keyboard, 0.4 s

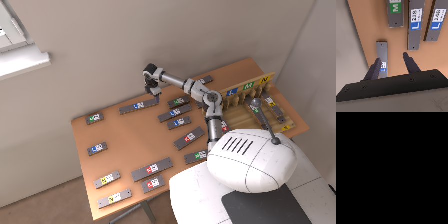R -134 1202 873, 0 100 0, 52 0 -85, 60. Base. Camera 1322, -4 84 54, 100 5 0

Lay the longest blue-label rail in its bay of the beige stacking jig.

> a82 f30 w9 e11
